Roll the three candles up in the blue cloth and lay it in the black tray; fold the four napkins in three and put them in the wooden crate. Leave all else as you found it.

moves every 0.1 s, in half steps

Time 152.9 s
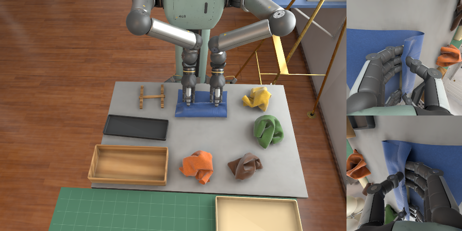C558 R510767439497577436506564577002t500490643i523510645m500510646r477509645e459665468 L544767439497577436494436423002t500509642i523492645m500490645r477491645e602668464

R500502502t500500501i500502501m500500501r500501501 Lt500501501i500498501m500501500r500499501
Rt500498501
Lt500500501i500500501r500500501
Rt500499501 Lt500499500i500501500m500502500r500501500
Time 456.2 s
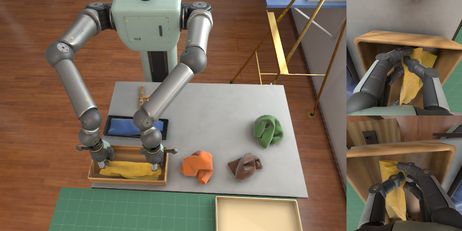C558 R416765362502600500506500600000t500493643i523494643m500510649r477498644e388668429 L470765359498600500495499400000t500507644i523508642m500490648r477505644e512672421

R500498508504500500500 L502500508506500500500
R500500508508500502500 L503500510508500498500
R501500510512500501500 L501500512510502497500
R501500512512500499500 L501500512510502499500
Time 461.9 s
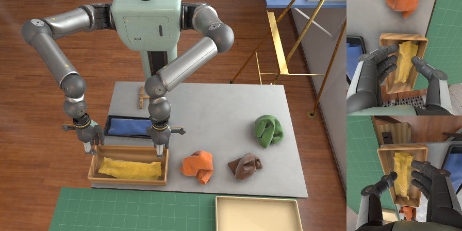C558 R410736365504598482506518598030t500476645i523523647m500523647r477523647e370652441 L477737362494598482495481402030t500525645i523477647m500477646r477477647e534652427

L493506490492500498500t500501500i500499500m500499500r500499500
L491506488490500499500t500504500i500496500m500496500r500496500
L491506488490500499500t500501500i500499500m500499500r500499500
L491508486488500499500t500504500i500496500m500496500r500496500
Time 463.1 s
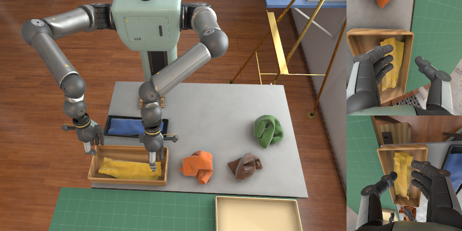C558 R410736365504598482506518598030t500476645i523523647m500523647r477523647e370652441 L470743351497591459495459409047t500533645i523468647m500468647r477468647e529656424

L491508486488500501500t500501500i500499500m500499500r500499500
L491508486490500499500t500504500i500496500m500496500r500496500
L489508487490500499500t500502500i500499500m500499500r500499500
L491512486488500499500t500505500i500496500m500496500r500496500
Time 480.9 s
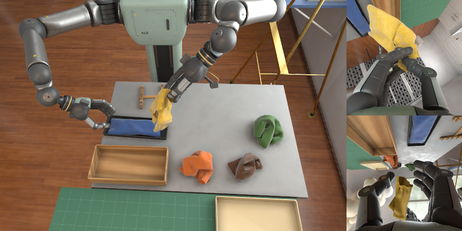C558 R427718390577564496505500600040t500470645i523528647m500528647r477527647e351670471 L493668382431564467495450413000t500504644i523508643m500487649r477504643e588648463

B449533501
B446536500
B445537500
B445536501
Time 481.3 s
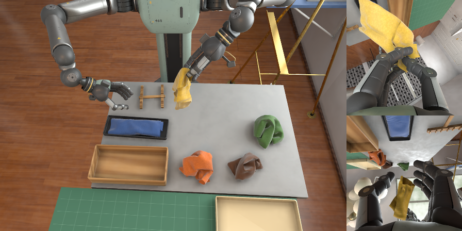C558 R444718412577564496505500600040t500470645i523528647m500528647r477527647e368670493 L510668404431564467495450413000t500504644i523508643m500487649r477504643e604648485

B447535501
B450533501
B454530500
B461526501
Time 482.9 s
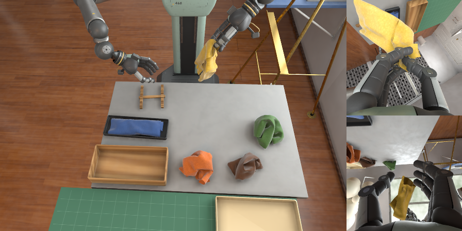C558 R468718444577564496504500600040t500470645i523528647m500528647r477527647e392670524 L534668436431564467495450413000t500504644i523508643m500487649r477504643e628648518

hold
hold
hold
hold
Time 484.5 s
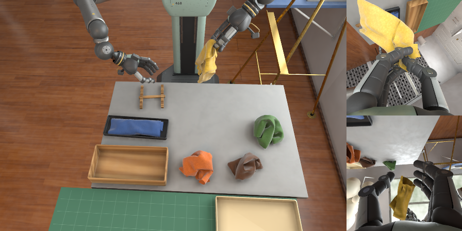C558 R468718444577564496504500600040t500470645i523528647m500528647r477527647e392670524 L534668436431564467495450413000t500504644i523508643m500487649r477504643e628648518

hold
hold
hold
hold
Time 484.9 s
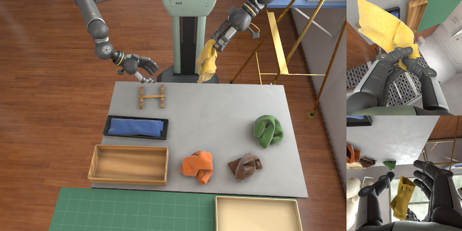C558 R468718444577564496504500600040t500470645i523528647m500528647r477527647e392670524 L534668436431564467495450413000t500504644i523508643m500487649r477504643e628648518

hold
hold
hold
R508500502500502494500
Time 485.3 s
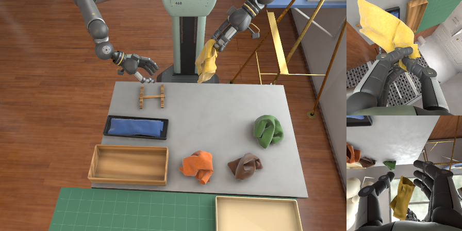C558 R468718444577564496505500600040t500470645i523528647m500528647r477527647e392670524 L534668436431564467495450413000t500504644i523508643m500487649r477504643e628648518

R518502503497504488500t500501500
R528504503497506482500
R536502502497506478500i500499500m500499500r500499500
R544504502495508472500
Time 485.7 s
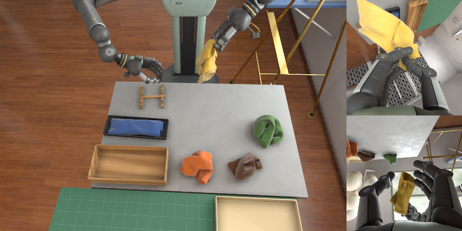C558 R475719444585552492509501600039t500471645i523527647m500528647r477527647e389677526 L534668436431564467495450413000t500504644i523508643m500487649r477504643e628648518

R548506500494510468500t500501500
R550506501494510468500m500499500
R550506501494510468500t500502500i500499500m500499500r500499500
R550506501494510468500
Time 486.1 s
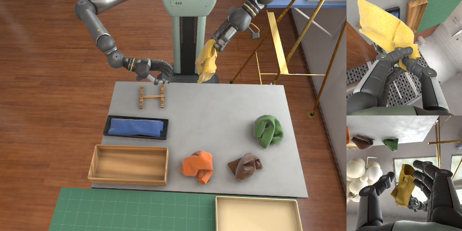C558 R486720443594531483517502599037t500472645i523526647m500527647r477526647e386690529 L534668436431564467495450413000t500504644i523508643m500487649r477504643e628648518

R550506501494510466500
R550504501494510466500i500499500m500499500
R550506501496510468500
R554506499497510474500
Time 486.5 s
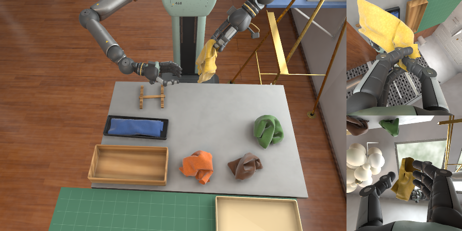C558 R497721443597508476524500597036t500473645i523526647m500526647r477526647e387703529 L534668436431564467495450413000t500504644i523508643m500487649r477504643e628648518

R558504495497508478500e527540479
R558500491
R554498489498502496500
R544498490
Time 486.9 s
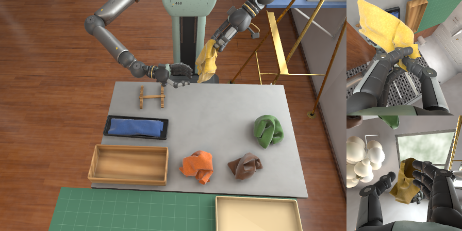C558 R509721440596500473527500596035t500473645i523526647m500526647r477526647e393709524 L534668436431564467495450413000t500504644i523508643m500487649r477504643e628648517

R532500494
R516498499
R504498502
R500498502
hold
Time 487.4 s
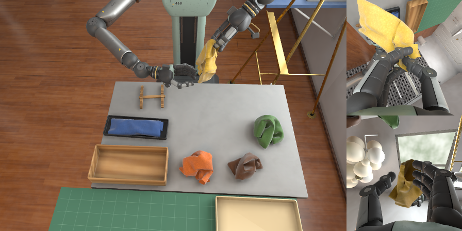C558 R512721439596500473527500596035t500473645i523525647m500526647r477526647e395710522 L534668436431564467495450413000t500504644i523508643m500487649r477504643e628648518

Rt500501500i500499500m500499500r500499500
R506500500
R514500497t500502500i500498500m500498500r500498500
R522500495
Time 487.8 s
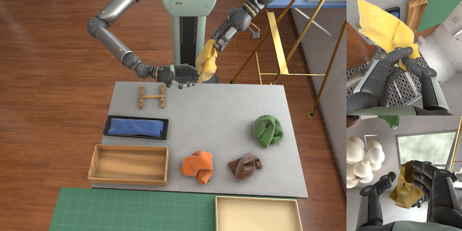C558 R513721439596500473527500596033t500474645i523525647m500525647r477525647e396710521 L534668436431564467495450413000t500504644i523508643m500487649r477504643e628648518

R526498491t500502500i500498500m500498500r500498500
R528498491
R528498493t500502500m500498500r500498500
R524498495i500499500m500499500
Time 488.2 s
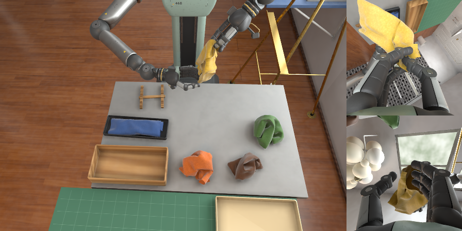C558 R518722437596500473527500596030t500475645i523523647m500523647r477523647e401711517 L534668436431564467495450413000t500504644i523508643m500487649r477504643e628648518

R516498495
R508498498
hold
hold
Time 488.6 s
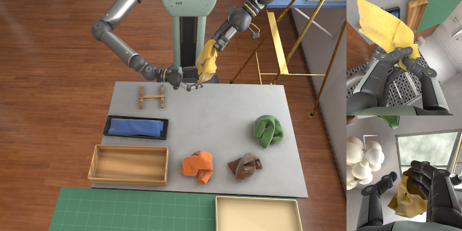C558 R521722436596500473527500596028t500476645i523522647m500522647r477522647e403712516 L534668436431564467495450413000t500504644i523508643m500487649r477504643e628648518

hold
Rt500504500i500496500m500496500r500496500
Rt500506500i500495500m500495500r500494500
Ri500495500m500495500
Rt500506500i500494500m500495500r500494500
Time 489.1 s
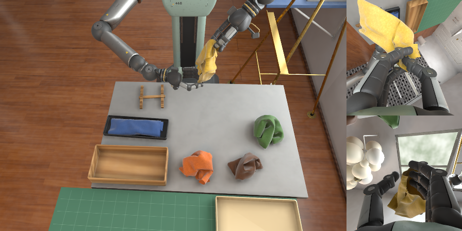C558 R521722436596500473527500596019t500481645i523517647m500517647r477517647e402712516 L534668436431564467495450413000t500504644i523508643m500487649r477504643e628648518

Rt500506500i500494500m500495500r500494500
Rt500506500i500494500m500495500r500494500
Rt500506500i500494500m500495500r500494500
Rt500506500i500494500m500495500r500494500
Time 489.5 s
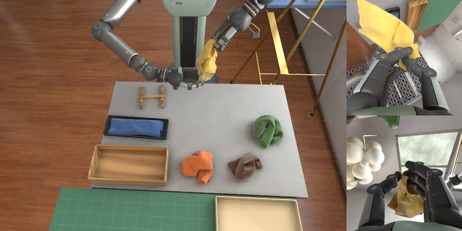C558 R521722436596500473527500596006t500488645i523510647m500512647r477510647e402712516 L534668436431564467495450413000t500504644i523508643m500487649r477504643e628648518

Rt500506500i500494500m500494500r500494500
Rt500506500i500494500m500494500r500494500
Rt500506500i500494500m500494500r500494500
Rt500506499i500494499m500493499r500494499
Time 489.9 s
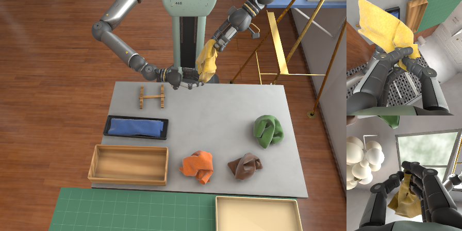C558 R521722436596500473527500596000t500492646i523504647m500508648r477503647e402712516 L534668436431564467495450413000t500504644i523508643m500487649r477504643e628648518

Rt500507499m500492499
Rt500507497m500494498
Rt500514494i500495498m500490496r500495498
Rt500520489i500492496m500487494r500492496
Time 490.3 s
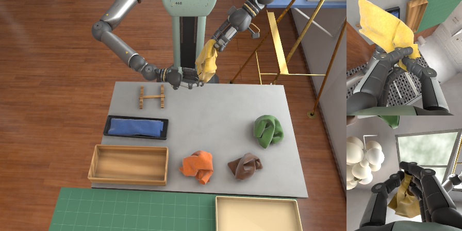C558 R521722436596500473527500596000t500493647i523500646m500508649r477500646e402712516 L534668436431564467495450413000t500504644i523508643m500487649r477504643e628648518

Rt500520489r500492496
Rm500484493
hold
Rt500513493r500499500
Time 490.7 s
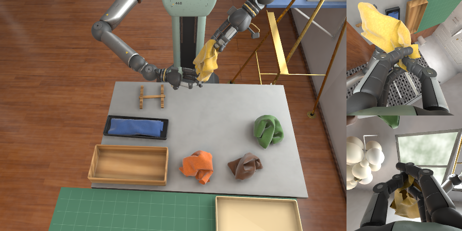C558 R521722436596500473527500596000t500500643i523493643m500513650r477492643e402712516 L534668436431564467495450413000t500504644i523508643m500487649r477504643e628648518

hold
hold
hold
hold
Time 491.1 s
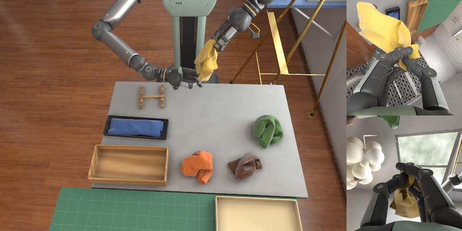C558 R521722436596500473527500596000t500501643i523493643m500514650r477492643e402712516 L534668436431564467495450413000t500504644i523508643m500487649r477504643e628648518

hold
hold
hold
R494494504500498506500 L506500504
R486490505501494512500 L514504503502500500500
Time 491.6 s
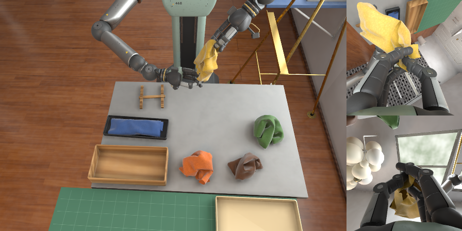C558 R521721436596501473527500596000t500501643i523493643m500514650r477492643e402711516 L534668436431564467495450413000t500504644i523508643m500487649r477504643e628649518

R478484505501492518500 L524506503504500500500
R472482507501490522500 L530508502506500500500
R466476510501488526500 L536510504506500500500
R464474508502488530500 L538512504506500500500
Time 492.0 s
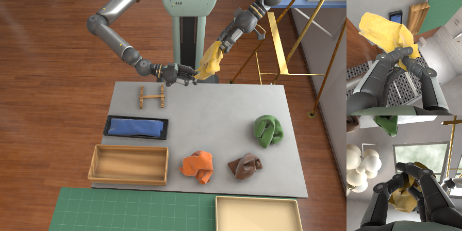C558 R515718437597517480519503598000t500501643i523493643m500514650r477492643e399700515 L541670436431566469495454411000t500504644i523508643m500487649r477504643e630650519

R466472510502486530500 L540514504506500500500
R466468510500486530500 L540518504506502500500
R468462508498492532500 L540524504508502498500
R472460509494498532500 L538530506510500497500
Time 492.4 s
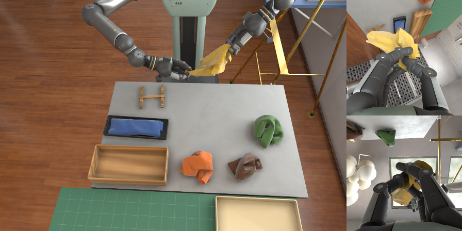C558 R509713439593535488510506599000t500501643i523493643m500514650r477492643e399685514 L548674436431567472495457410000t500504644i523508643m500487649r477504643e633652521

R475454511490500533500 L538536506512500499500
R477452511490502533500t500511494 L538542506512500499500
R480450509490502531500e514418507 L536544504512500499500
R480452509490502531500e518424507 L536542504510500499500
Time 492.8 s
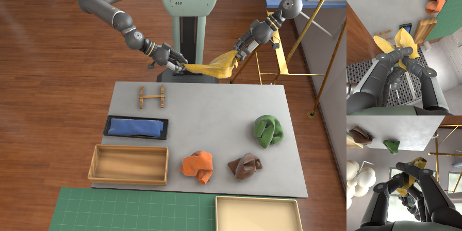C558 R503704440582555484509515598000t500501643i523493643m500514650r477492643e400669516 L557682437432570478494465406000t500504644i523508643m500487649r477504643e635655521

R480452509489502529500 L534540504510500499500
R482460509491502526500 L528536507510500499500
R486468507493502520500 L522528505508500498500
R490478507495502514500 L516518503504500498500
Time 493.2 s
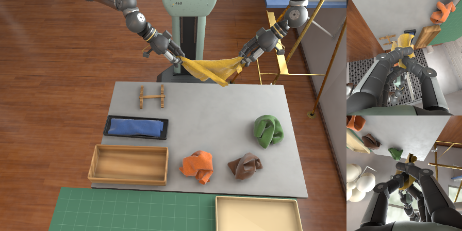C558 R499694442568570478506524597000t500501643i523493643m500514650r477492643e404656518 L565692438432572484494473404000t500504644i523508643m500487649r477504643e637657522

R492488504 L506508504
hold
hold
hold
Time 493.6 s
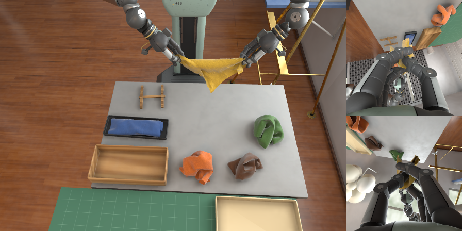C558 R498693442566572477506525597000t500501643i523493643m500514650r477492643e404655519 L566693438432572484494474404000t500504644i523508643m500487649r477504643e637658522

hold
hold
L498496502
L496496502
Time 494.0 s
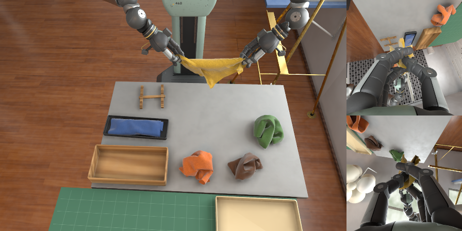C558 R498693442566572477506525597000t500501643i523493643m500514650r477492643e404655519 L565693438432572484494474404000t500504644i523508643m500487649r477504643e637657522

hold
hold
hold
hold
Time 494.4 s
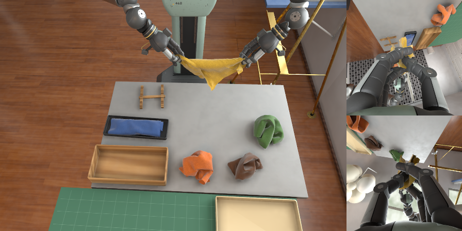C558 R498693442566572477506525597000t500501643i523493643m500514650r477492643e404655519 L565693438432572484494474404000t500504644i523508643m500487649r477504643e637657522

hold
hold
hold
hold
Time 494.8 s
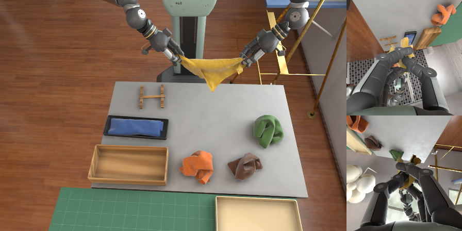C558 R498693442566572477506525597000t500501643i523493643m500514650r477492643e404655519 L565693438432572484494474404000t500504644i523508643m500487649r477504643e637657522

hold
R500498502498500502500
L500498502
R502496504 L502498504502500500500t500492495i500496501m500513495r500496501
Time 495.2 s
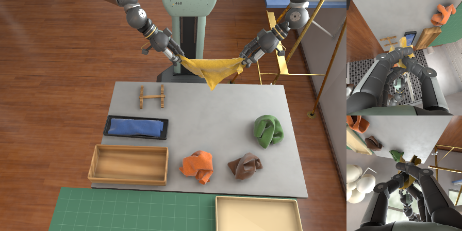C558 R498693442565572477506526596000t500501643i523493643m500514650r477492643e405654519 L565693438432572484494474404000t500504644i523508643m500487649r477504643e637657522

R502494502 Lt500497498i500492502m500511496r500494502
R500492502498500502500 L500498502t500506500i500485503m500505497r500489503
R500494504 L502500502t500503501i500490503m500508498r500494503
R502494504498500502500 Lt500507501i500489502m500505497r500493502
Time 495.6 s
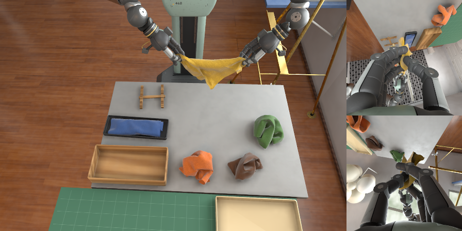C558 R499692442564573476505527596000t500501643i523493643m500514650r477492643e405653519 L566693438432572485494474403000t500507644i523496646m500489648r477495646e637657521

R502494502 L502498502i500495501m500504498r500497501
R502494502498500502500 L502498502t500508500i500494500m500500498r500494500
R504492502 L504500504500500502500t500503500i500499500m500500499r500498500
R514488505498500506500 L514506507502500502500t500503500i500496500m500495500r500496500
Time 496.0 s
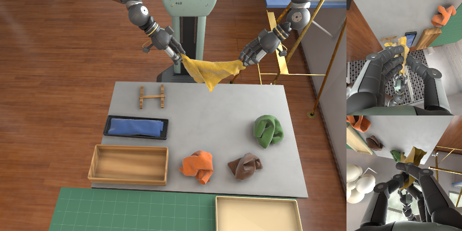C558 R500691442563573476505528596000t500501643i523493643m500514650r477492643e406652518 L567693438432572485494475403004t500514645i523490646m500492646r477490647e637657522

R528484507497500510500 L526514509504500504500t500501500i500498500m500496501r500498500
R546478508495500514500 L543522512508500506500t500504500i500495500m500493501r500495500
R560474507493500518500 L555532515512502507500t500501500i500498500m500498501r500498500
R568472507491498520500 L559538515514502507500t500503500i500495500m500495500r500495500
